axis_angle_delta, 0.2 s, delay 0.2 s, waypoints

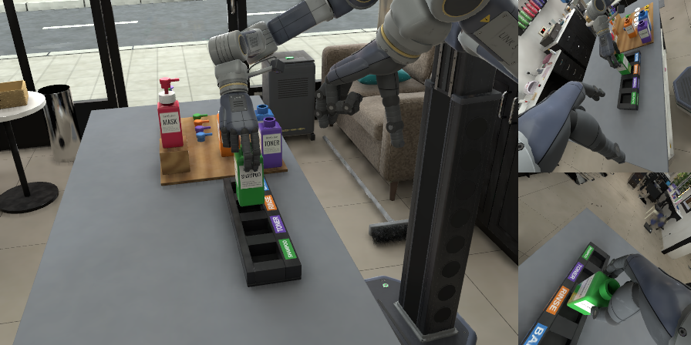R 472 118 164, 0 -1 -100, 8 100 -1, 50, tips 15 14 124, 23 79 125, 6 79 125, -10 42 56, -22 42 51. L 381 448 351, 0 0 -100, -48 87 0, 96, tips 15 12 123, 23 -106 124, 6 -106 125, -10 -40 66, -21 -39 60. Base. Camera 683 1043 627, -22 -86 -46, -96 26 -3

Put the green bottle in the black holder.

right position: 0.8 9.3 -0.2; rotation: -0.12 -0.83 -0.54 0.4; gripper: 3.6; thumb: 0.1 2.3 -0.4; index: -0.1 -1.2 -0.2; middle: 0.0 -1.2 -0.3; ring: 0.0 0.0 0.0; little: 0.0 0.0 0.0
left position: 0.0 0.0 0.0; rotation: 0.97 -0.20 0.10 0.6; thumb: 0.0 0.0 0.0; index: -0.1 0.0 0.0; middle: 0.0 0.0 0.0; ring: 0.0 0.0 0.0; little: 0.1 0.0 0.1
base: 0.0 0.0 0.0
